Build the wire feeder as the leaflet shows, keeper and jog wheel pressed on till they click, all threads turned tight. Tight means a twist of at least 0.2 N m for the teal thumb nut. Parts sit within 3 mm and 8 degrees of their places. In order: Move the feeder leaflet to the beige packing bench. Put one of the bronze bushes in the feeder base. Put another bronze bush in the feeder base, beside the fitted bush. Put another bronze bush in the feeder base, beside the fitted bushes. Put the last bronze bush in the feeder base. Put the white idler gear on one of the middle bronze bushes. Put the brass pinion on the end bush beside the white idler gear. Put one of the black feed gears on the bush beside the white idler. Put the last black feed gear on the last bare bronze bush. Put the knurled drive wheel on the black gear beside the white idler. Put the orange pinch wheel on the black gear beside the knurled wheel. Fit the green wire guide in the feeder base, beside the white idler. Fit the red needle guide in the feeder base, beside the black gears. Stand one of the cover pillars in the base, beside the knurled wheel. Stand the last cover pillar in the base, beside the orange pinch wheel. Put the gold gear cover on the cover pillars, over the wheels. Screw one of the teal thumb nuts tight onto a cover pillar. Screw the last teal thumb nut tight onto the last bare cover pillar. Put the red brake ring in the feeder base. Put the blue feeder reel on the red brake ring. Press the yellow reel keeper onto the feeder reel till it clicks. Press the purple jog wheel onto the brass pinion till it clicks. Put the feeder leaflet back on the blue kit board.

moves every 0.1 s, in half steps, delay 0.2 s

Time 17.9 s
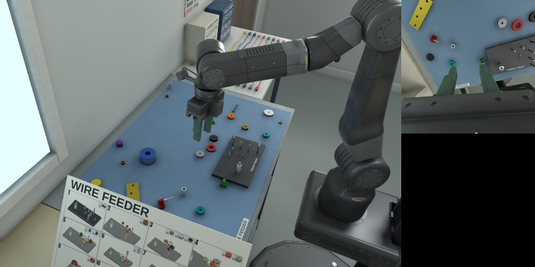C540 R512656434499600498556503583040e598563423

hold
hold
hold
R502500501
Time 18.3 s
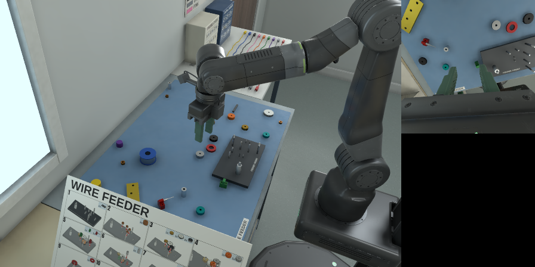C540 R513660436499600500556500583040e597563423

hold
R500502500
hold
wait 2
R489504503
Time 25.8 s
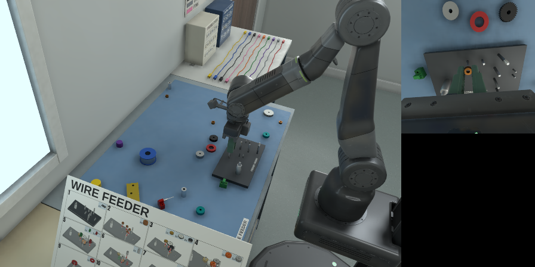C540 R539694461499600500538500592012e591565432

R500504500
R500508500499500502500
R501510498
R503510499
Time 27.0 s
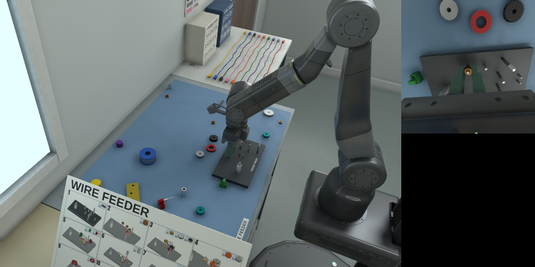C540 R538700462499600500538501592012e587567434

R501510498
R503510499
R503510499
R502510501
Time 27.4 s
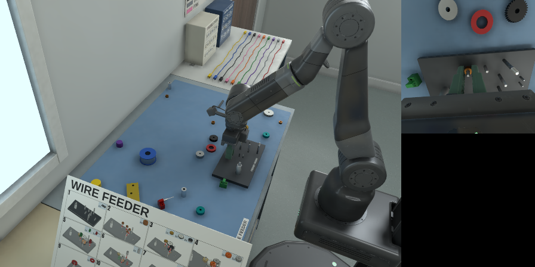C540 R538702461499600500538501592012e585568434

R502506501
hold
hold
R503500499500500500510
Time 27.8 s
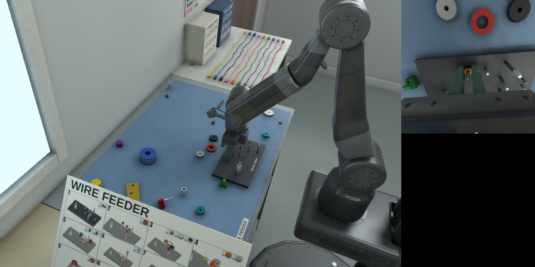C540 R538704462499600500538501592012e583568434

R503500499500500500508
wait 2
R500496500
R500484500
R500466500
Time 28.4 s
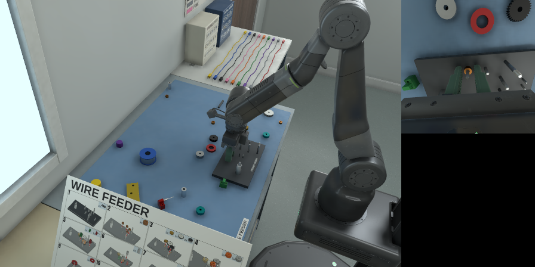C540 R539704462499600499538501592020e583568434

R499440509
R496420523500500500506
R488420556
R480432590
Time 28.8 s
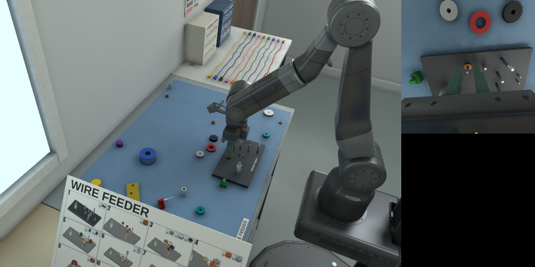C540 R538697462499600500538501592020e589566433

R474454612501500498500
R473476621
R472498623
R473514621
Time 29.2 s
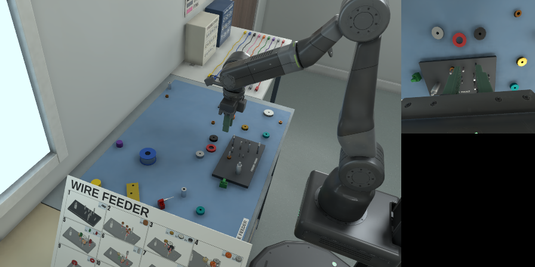C540 R534682479499600499538501592026e593565438

R476532609
R481546588
R487556557
R493556528
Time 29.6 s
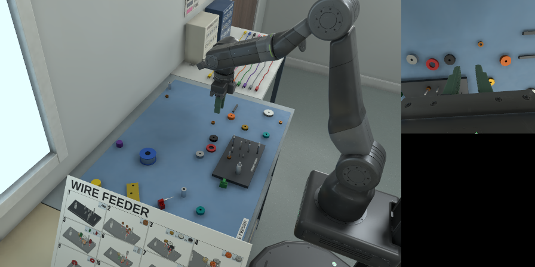C540 R528685505499600499538501592026e582572452

R498544508
R501528498
R502514497500500500500
hold
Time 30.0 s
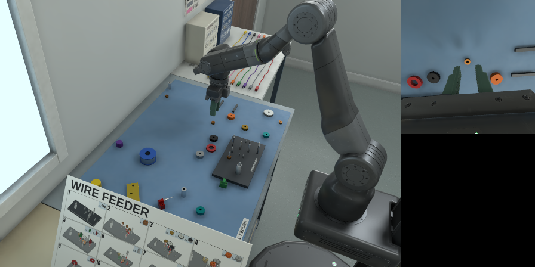C540 R526696514499600499538501592026e575579460

hold
hold
hold
hold
R499498497
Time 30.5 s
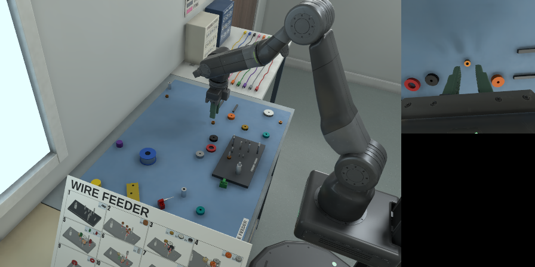C540 R526698513500600499538501592026e574580461

hold
hold
R502500497
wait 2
R501502498
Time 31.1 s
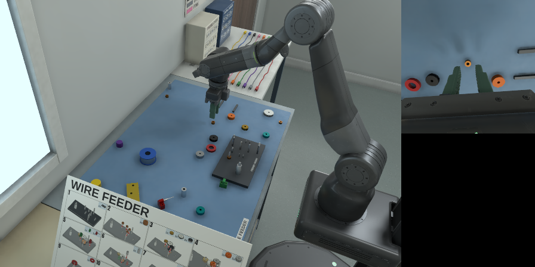C540 R526698513500600499538501592026e574580460

R501508498
R501518498
R501526498
R504530498
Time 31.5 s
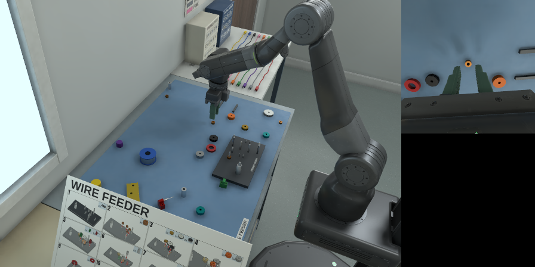C540 R526699513500600499538501592026e573580461

R504530498
R501522498
R501514498
R501506498
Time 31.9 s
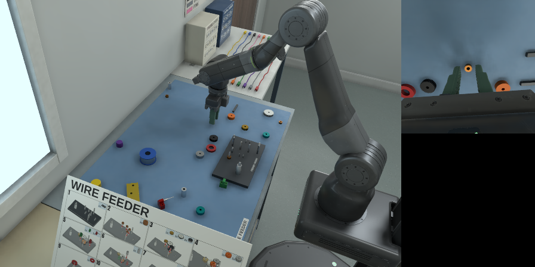C540 R526705513500600499538501592026e571583463

hold
hold
R501498498500500500480
hold
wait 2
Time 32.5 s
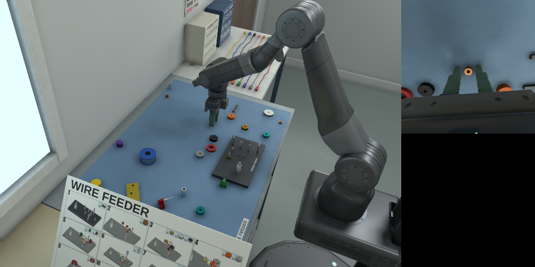C540 R526707513500600499538501592026e570584463

hold
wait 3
R503482499
R502462497
R506434485
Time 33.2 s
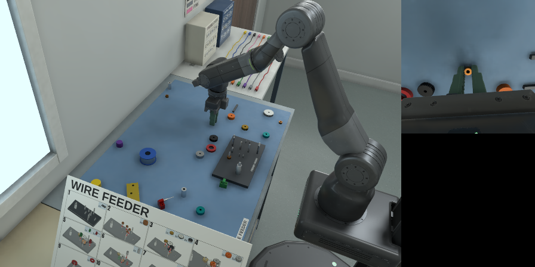C540 R526707513500600499538501592012e570583463

R512414468
R523414432
R534430402
R541456383
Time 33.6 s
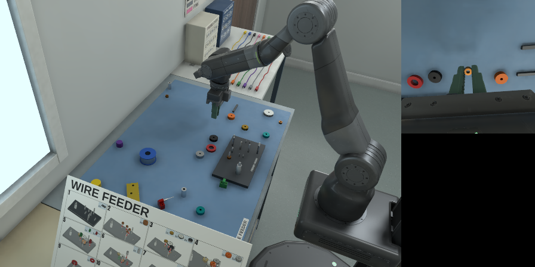C540 R527695510499600499538501592012e577577457

R543480375
R542506381
R538524395
R526542425
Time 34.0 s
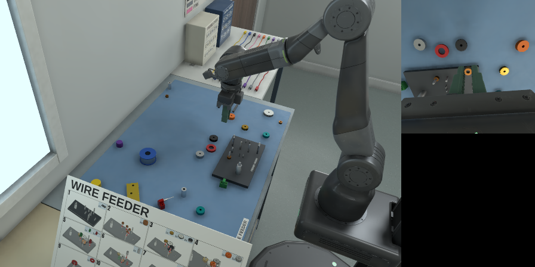C540 R535684486499600500538500592012e591566441

R516550454
R508544479
R503530495
R502516501
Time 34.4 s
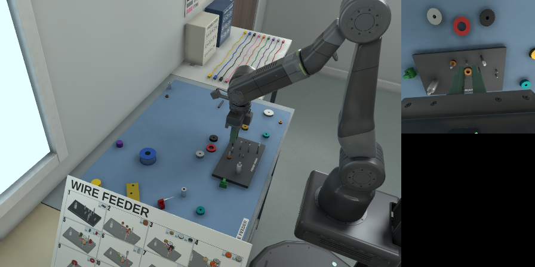C540 R541692469500600500538500592012e593565435

hold
hold
hold
hold
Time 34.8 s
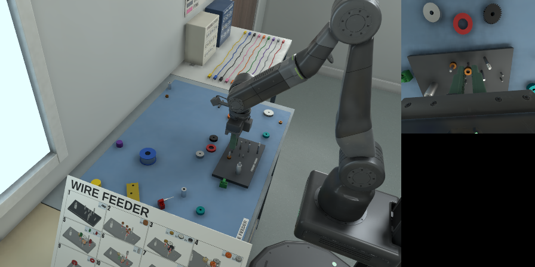C540 R542697469500600499538501592012e590566436

hold
R500500500
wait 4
R502502501
R502504501
R503508499
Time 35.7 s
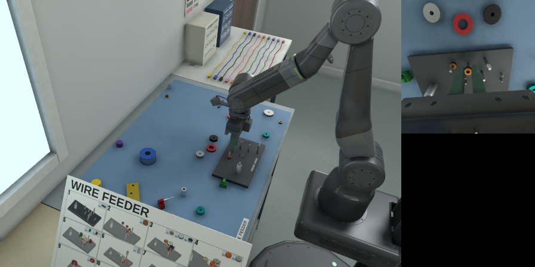C540 R541697469500600499538501592012e589566436

R501510498
R501510498
R501508498
R502508501
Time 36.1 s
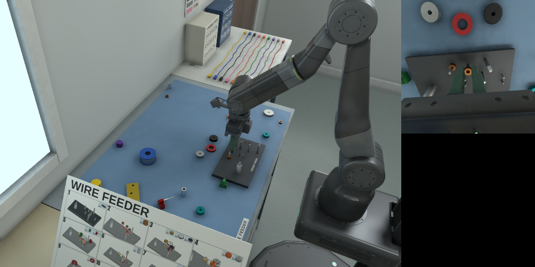C540 R541699469500600499538501592012e588567437

R502508501
R501510498
R501510498
R500508500
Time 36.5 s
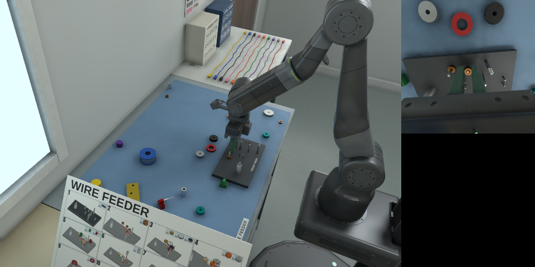C540 R541701469500600499538501592012e586567437

R502508501
R502508501
R501506498
R501504498
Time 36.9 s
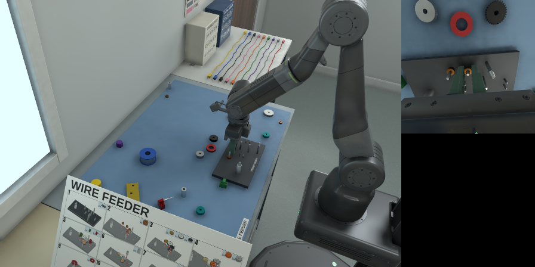C540 R541703469500600499538501592012e585568438

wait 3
R502498501500500500510
R502498501500500500508
hold
hold
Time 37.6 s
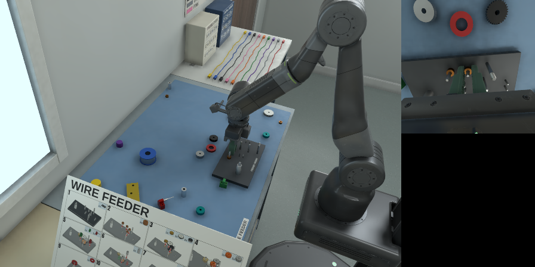C540 R541704469500600499538501592012e584569438

hold
hold
R501490498
R501476498
R502450501
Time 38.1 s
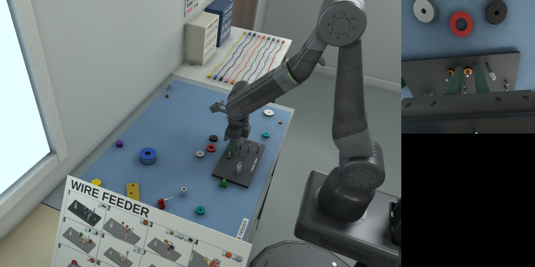C540 R541704469500600499538501592020e584568438

R498422503
R485408521501500503500
R463414552
R441432581502500504500
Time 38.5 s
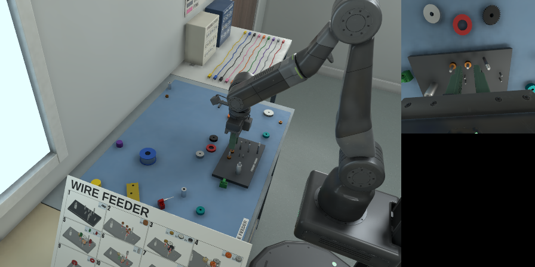C540 R541694469500600499538501592020e592565436

R427452597501500505500
R424468602503500506506
R425478604503500506500
R423484603505500507500
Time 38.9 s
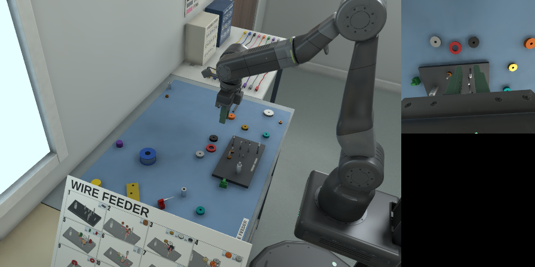C540 R529678485496600500538501592020e592566440

R423490603505500507500
R423496603505500507500
R422502605504500509500
R422508605504500509500
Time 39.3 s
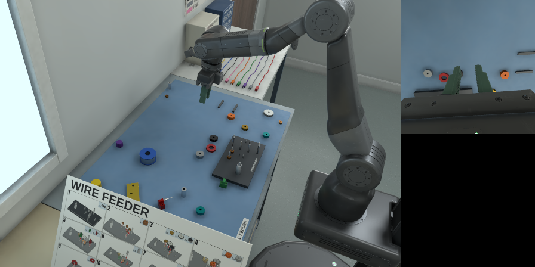C540 R513675507492600502538501592026e579573451

R423512603505500507500
R423520601505500507500
R424528599505500507500
R429540593505502507500
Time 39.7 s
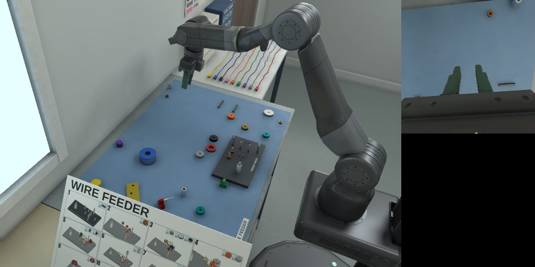C540 R496676530486599505538501592026e566588465

R439552580503500506500
R455560557
R477564531502500504500
R490554508
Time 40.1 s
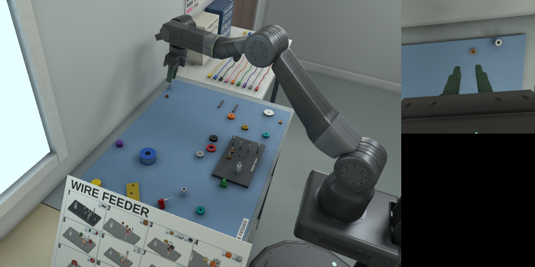C540 R480684550482598507538501592026e553610479

R498538499
R499522497
hold
hold
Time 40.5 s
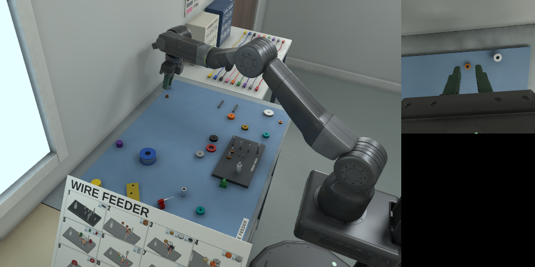C540 R477697555481598507538500592026e549619483

hold
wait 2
R500498496
hold
hold
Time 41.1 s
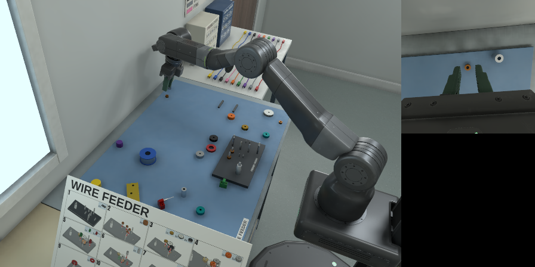C540 R477697555481598508538500592026e549619483

hold
R502502497
R502508497
R502516497
R502524497
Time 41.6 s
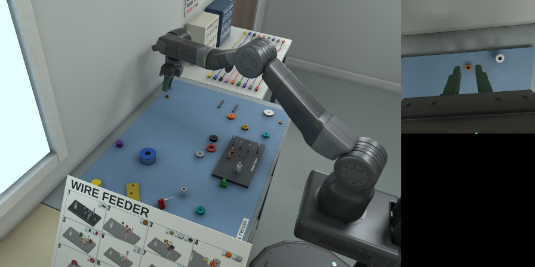C540 R477698554481598508538500592026e549619483

R501530498
R501532498
R502524497
R502512497
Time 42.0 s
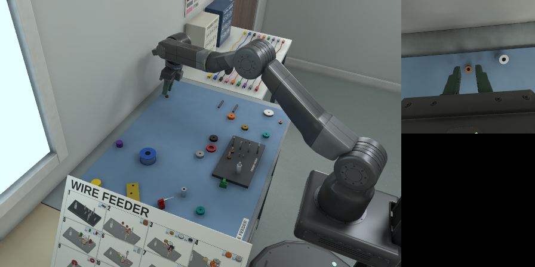C540 R477703554481598508538500592026e549621483

R501502498
R501500498
hold
R501498498500500500480
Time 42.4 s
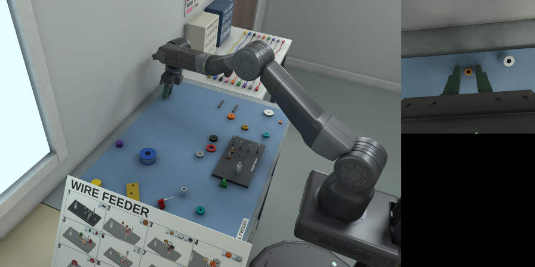C540 R477707554481598508538500592026e548622484

hold
hold
hold
hold
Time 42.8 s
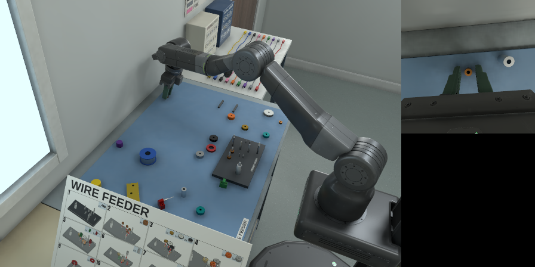C540 R477707554481598508538500592026e548622484

hold
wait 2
R502482497
R506464494
R520446477
